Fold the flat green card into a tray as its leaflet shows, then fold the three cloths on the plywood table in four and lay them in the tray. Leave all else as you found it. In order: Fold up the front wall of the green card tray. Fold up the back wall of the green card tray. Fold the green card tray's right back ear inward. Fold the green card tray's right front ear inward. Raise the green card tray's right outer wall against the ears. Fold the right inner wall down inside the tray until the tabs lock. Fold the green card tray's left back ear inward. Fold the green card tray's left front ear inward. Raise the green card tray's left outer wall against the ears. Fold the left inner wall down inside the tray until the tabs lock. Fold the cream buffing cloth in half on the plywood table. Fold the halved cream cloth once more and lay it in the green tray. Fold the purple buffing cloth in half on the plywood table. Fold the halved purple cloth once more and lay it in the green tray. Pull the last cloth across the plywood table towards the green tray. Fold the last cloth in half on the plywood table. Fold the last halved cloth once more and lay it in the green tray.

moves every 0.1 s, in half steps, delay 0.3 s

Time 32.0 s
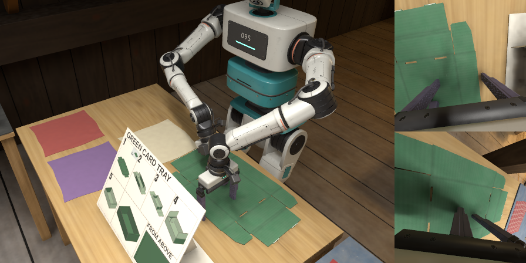C536 R524729479532586461555449434000e474657574 L516730452502600502423503436127e579625453

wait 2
R499508498 L500502500
R499512498
R500516500
R500518500
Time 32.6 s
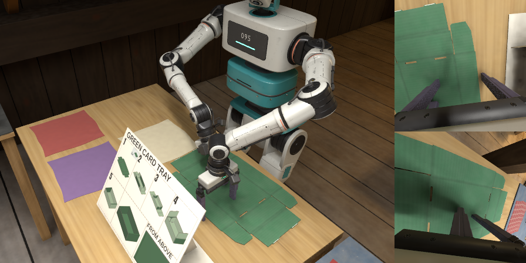C536 R524729479532586461555449434000e474657574 L516730452502600502423503436128e579625453

R500518500 L500502500
R500520500
hold
hold
L501502497500500500497
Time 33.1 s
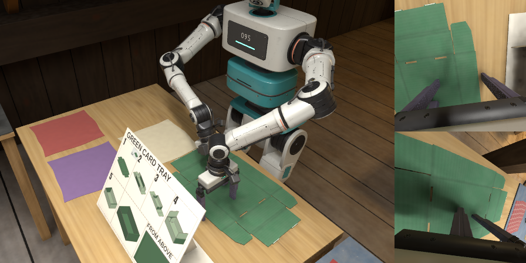C536 R524729479532586460555449434000e474657574 L516730452502600502423503436128e579625453

R500520500 L501502497500500500496
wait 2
L499502498502500499497
hold
L499502498500500500497
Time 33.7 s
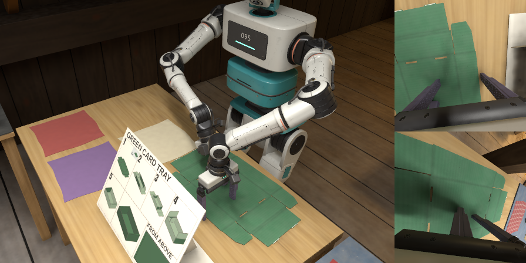C536 R524729479532586460555449434000e474657574 L516730452502600502423503436124e579625453

R500522500
L499502498500500500497
hold
L499502498500500500497
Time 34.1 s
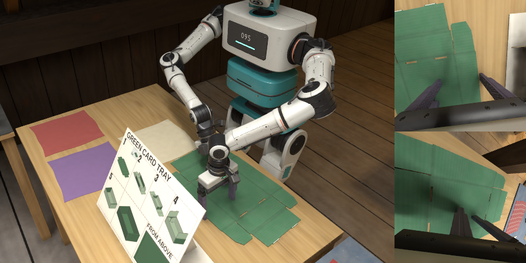C536 R524730479532586460555449434000e474657574 L516730452503600502423503436118e579625453

hold
L500502500500500500497
hold
L503502501502500499497
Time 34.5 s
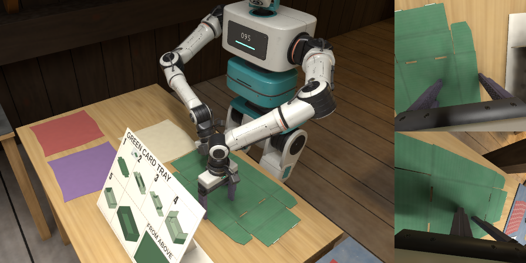C536 R524730479533586460555449434000e474657574 L516730452502600502423503436112e579625453

hold
hold
hold
hold
